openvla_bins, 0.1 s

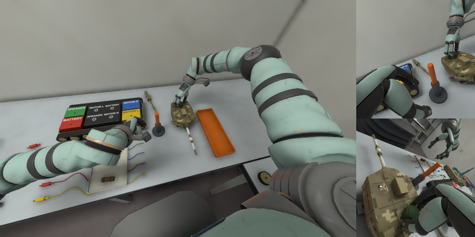R 14 -80 643, -7 62 78, -73 51 -46, 25, tips 13 19 104, 17 57 105, 3 57 105. L -126 47 454, 34 38 86, 38 78 -49, 46, tips 12 -10 104, 18 -69 105, 3 -69 105. Base. Head -22 43. Camera 1321, 6 -61 -79

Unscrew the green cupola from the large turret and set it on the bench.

128 128 128 129 127 127 32 127 126 129 128 130 129 128 128 128 128 128 128 128 128 128 146 128 128 128 128 128 128 128 128 128 128 128 128 128 128
